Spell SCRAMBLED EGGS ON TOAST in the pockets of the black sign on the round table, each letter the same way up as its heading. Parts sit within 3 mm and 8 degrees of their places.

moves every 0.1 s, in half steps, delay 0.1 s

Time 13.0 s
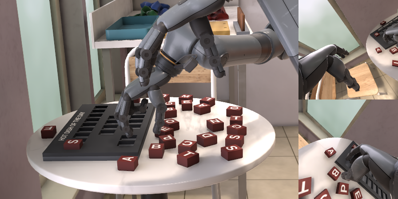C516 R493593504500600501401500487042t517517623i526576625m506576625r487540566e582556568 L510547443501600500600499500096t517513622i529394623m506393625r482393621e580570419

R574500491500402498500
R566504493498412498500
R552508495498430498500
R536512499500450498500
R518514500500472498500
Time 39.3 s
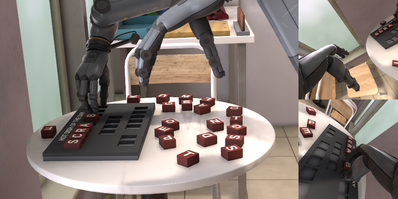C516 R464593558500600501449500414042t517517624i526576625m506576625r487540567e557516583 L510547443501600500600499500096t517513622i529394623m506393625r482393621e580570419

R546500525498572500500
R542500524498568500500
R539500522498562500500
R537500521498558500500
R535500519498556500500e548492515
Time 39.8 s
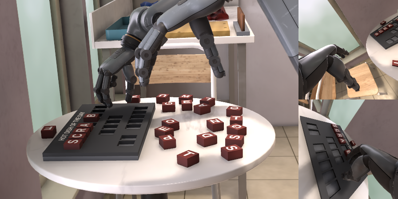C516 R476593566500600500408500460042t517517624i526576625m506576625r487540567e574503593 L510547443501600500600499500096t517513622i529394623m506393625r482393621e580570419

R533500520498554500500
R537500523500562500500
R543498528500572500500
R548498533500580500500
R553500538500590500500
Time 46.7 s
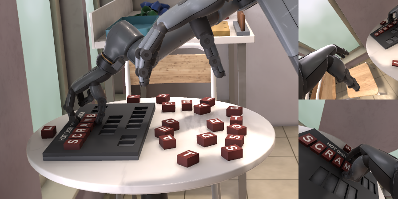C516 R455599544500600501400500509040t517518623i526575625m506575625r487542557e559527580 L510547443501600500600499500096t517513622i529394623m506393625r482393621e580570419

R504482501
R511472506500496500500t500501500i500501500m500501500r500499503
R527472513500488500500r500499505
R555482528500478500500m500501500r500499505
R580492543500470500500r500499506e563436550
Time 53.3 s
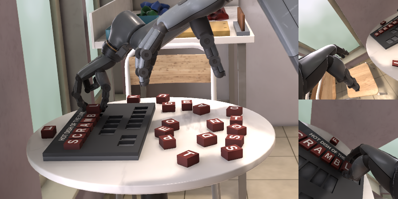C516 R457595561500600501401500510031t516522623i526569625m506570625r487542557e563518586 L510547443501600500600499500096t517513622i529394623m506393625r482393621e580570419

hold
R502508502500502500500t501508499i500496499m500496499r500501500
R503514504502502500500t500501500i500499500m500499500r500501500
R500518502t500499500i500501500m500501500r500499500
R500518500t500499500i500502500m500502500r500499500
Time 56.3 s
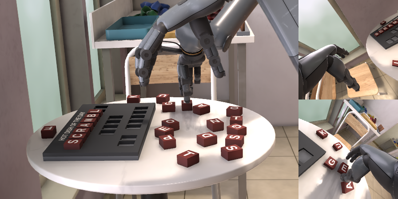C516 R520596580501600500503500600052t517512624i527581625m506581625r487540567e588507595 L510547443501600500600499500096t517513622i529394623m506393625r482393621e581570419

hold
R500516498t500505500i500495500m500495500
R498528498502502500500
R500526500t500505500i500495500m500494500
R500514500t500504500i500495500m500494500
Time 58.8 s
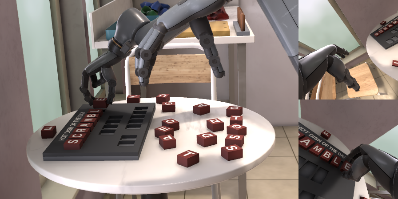C516 R459594571500600501401500513031t517521623i525569624m506568625r487542557e566515588 L510547443501600500600499500096t517513622i529394623m506393625r482393621e580570419

R496506499
hold
R500502500
hold
hold
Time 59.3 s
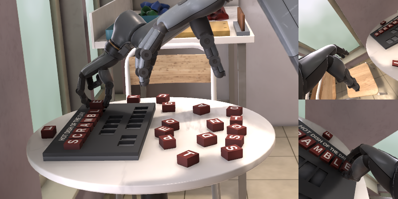C516 R458595571500600501401500511031t517521623i525569624m506568625r486542557e565516587 L510547443501600500600499500096t517513622i529394623m506393625r482393621e580570419

hold
R502508500500496500500t500507499i500497500m500496499
R500518500500492500500t500501500i500499500m500499500
R500516500t500499500i500501500m500501500
R500508498498498498500t500499500i500502500m500502500
R500504498t500498500i500503500m500502500
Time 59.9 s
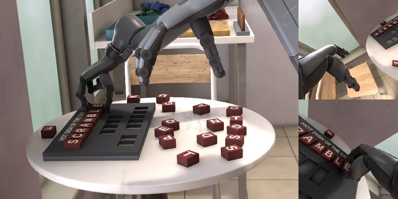C516 R458598571500600501400500507033t517519624i526569625m506569625r486542557e565517587 L510547443501600500600499500096t517513622i529394623m506393625r482393621e580570419

R500502498500500500500t500498500i500503500m500503500
Rt500496500i500504500m500508500r500499503
Ri500504500r500498506
R502500500t501497500i500501500m500503500r500498506
R502492500t501492500i501506500m500506500r500499505
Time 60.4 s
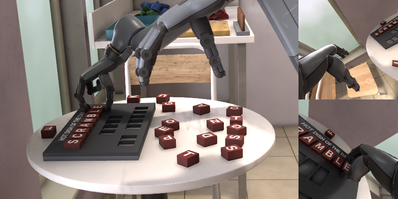C516 R458598571500600501400500507043t516516623i526575625m506576625r487541561e565517587 L510547443501600500600499500096t517513622i529394623m506393625r482393621e580570419

R502484500m500507499r500500504
R507474494500498500500t500498500m500505500
R519470484500494500500t500502500m500501500
R544480464500490500500m500499500e524470518
R566492446500484500500
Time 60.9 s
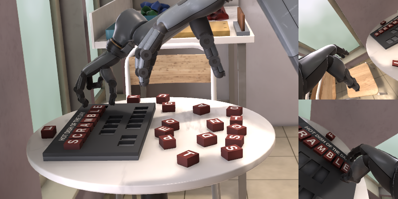C516 R460594569500600500400500505054t517511624i527580625m506582625r487540566e567514589 L510547443501600500600499500096t517513622i529394623m506393625r482393621e580570419

R582498430500480500500
R588500423500478500500
R592502420498478500500
R592502422498478498500
R592500420500478498500
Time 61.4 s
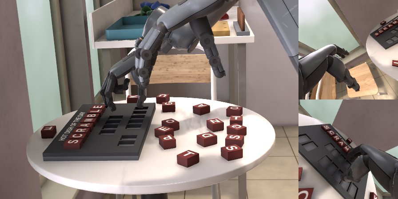C516 R485593548499600500401500485052t517512624i527581625m506581624r487540566e580507594 L510547443501600500600499500096t517513622i529394623m506393625r482393621e580570419

R590500422500478498500
R590502422500478498500
R592502420498478498500
R592502422498478500500
R589502425500478500500
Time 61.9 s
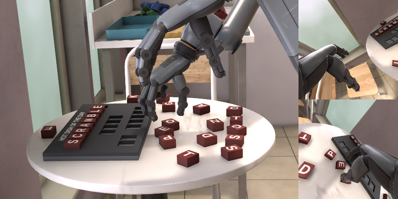C516 R507593529500600500406500467052t517512624i527581625m506581624r487540566e586505595 L510547443501600500600499500096t517513622i529394623m506393625r482393621e580570419

R576506433500480498500e508514500
R561512449500486498500e506520499
R536516468498492500500
R518516486500496500500
R505512497500498498500
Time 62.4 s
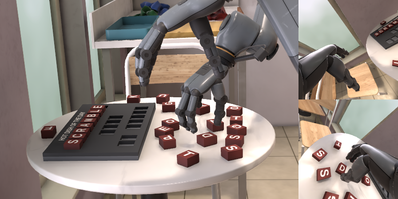C516 R525595513500600500412500453052t517512624i527581625m506581624r487540566e590511595 L510547443501600500600499500096t517513622i529394623m506393625r482393621e580570419

R500508500
hold
hold
R498514500t499502500i500498500m500498500
R498526500t499505500i500495500m500495500
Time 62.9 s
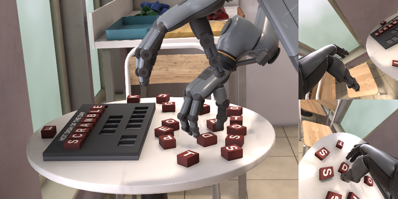C516 R526597512500600500412500452052t517512624i527581625m506581624r487540566e590513595 L510547443501600500600499500096t517513622i529394623m506393625r482393621e580570419

R498524500m500495500
R498514500t500504500i500495500m500495500
R500506500t500504500i500495500m500495500
Rt500504500i500495500m500495500
Rt500504500i500495500m500495500
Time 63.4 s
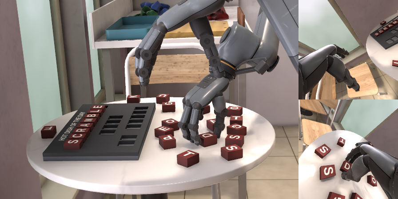C516 R526602512500600500412500452039t517518624i526574625m506574624r487540566e590516594 L510547443501600500600499500096t517513622i529394623m506393625r482393621e580570419

R498496500t500504500i500495500m500495500
R495486505t500499500i500498500m500495500
R486472513500502500500t500502500m500499500
R468458531500508500500t501509499i500497499m500498499r500500499
R448452554500514500500t501514497i500495498m500497498r500500497
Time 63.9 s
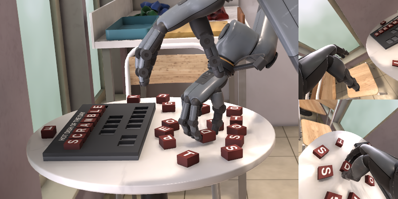C516 R524598514500600500412500453034t516519624i526569625m506569625r487540566e589513595 L510547443501600500600499500096t517513622i529394623m506393625r482393621e580570419

R431464569500518500500t501514497i500494499m500495498
R420482580500520500500t501514497i499492499m500493498r500500497
R415492585502522500500r500500497
R417496584502522502500
R417498584500522502500r500500497
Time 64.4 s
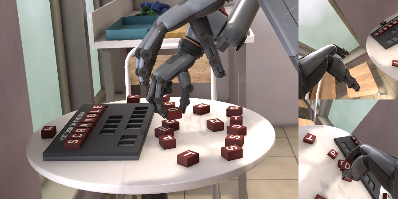C516 R503591535501600500404501471031t516522623i526569625m506569624r487540562e586501596 L510547443501600500600499500096t517513622i529394623m506393625r482393621e580570419

R417498584500524502500
R417500584502524500500r500501497
R418500586502522500500e466510493
R419498584500522502500
R417498584500522502500r500501499
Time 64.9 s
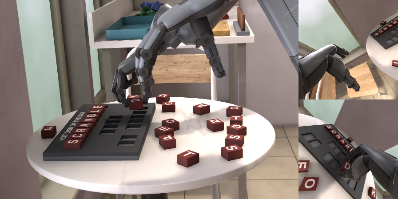C516 R483591556501600500401501490031t516522623i526569625m506569625r487541558e580503594 L510547443500600500600500500096t517513622i529394623m506393625r482393621e580570419

R419500582502522502500
R426502575502520502500
R441510559502516500500
R459518541502510500500
R480520521500506502500
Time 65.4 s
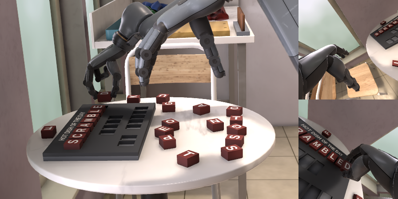C516 R462592577500600500400500508031t516522623i526569625m506569625r487542557e569510590 L510547443501600500600499500096t517513622i529394623m506393625r482393621e581570419

R493516507
R500510502
R502506500
hold
hold
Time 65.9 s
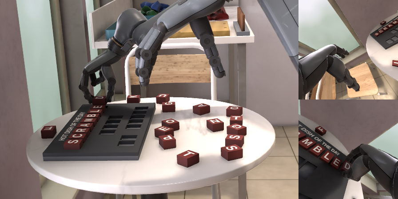C516 R459595580500600500401500511031t516522623i526569625m506569625r487542557e567513589 L510547443501600500600499500096t517513622i529394623m506393625r482393621e580570419

hold
R502508500498500500500t501507499i500496499m500497499
R502516500t499500500i500499500m500499500
R502516502498500500500t500499500i500501500m500501500
R500508502t500499500i500502500m500502500
Rt500499500i500503500m500503500
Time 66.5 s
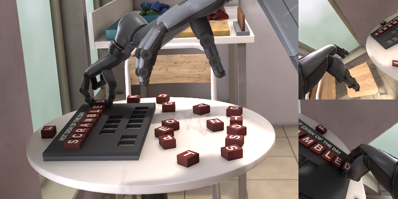C516 R460598580499600499401499511034t516520624i526570625m506571625r487542557e567515588 L510547443501600500600499500096t517513622i529394623m506393625r482393621e580570419

Rt500498500i500503500m500503500
Rt500496500i501506500m500504500r500499504
Rt501498500i500504500r500498506
Rt501501500i500500499m500500499r500498506
R502494500t500497500i500503500m500504500r500499505
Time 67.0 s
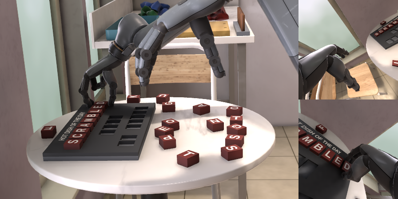C516 R460598580499600499401499511042t517517624i526576625m506575625r487540562e567515588 L510547443501600500600499500096t517513622i529394623m506393625r482393621e580570419

R502484498t500495500i500505500m500506500r500500504
R506476491500504500500
R514472481500508500500
R534480458500516500500
R556492433500524500500
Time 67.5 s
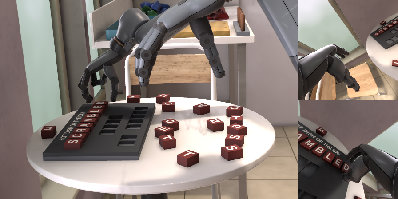C516 R461594578499600499401499514051t517513624i527580625m506581625r487540566e569513590 L510547443501600500600499500096t517513622i529394623m506393625r482393621e580570419

R572500414502532500500e528506508
R578500402502536500500e519512504
R581500398500538500500e510524498
R581502398500538498500
R581502400500538498500
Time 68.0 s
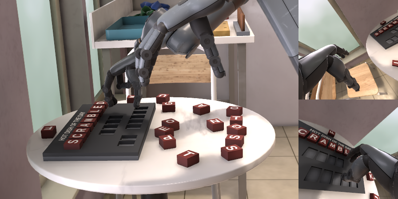C516 R482593552498600500411498546051t517513624i527581625m506581625r487540566e575518591 L510547443501600500600499500096t517513622i529394623m506393625r482393621e580570419

R583504399500538498500
R573508409501534496500
R558514427501528496500e476558464
R541518449500518498500
R519518476500508498500
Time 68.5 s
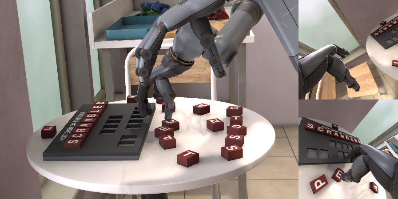C516 R500594531500600501428499570052t517513624i527581625m506581625r487540566e572531584 L510547443501600500600499500096t517513622i529394623m506393625r482393621e580570419

R508514490
R502508498
hold
R500502500
hold
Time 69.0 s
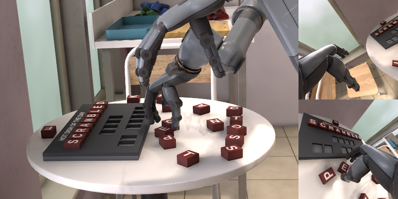C516 R503597527501600501431500572052t517513624i527581625m506581625r487540566e571535582 L510547443501600500600499500096t517513622i529394623m506393625r482393621e580570419

hold
R498502500t500502500i500499500
R498512500t500507500i500495500m500495500
R496522499t500506500
R498522498t500505500i499495500m500495500
R500514500t500504500i499494500m500495500
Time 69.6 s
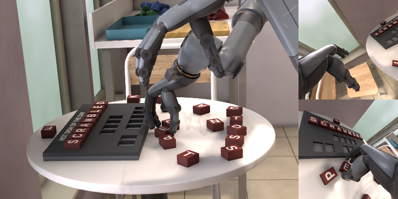C516 R502600527501600501431500572042t517518624i526576625m506577625r487540566e571536581 L510547443501600500600499500096t517513622i529394623m506393625r482393621e580570419

Rt500504500i499494500m500495500
Rt500504500i499494500m500495500
Rt500504500m500495500
R500498500t500499500i500499500m500495500
R498488500500498500500t501505499i500496499m500499499
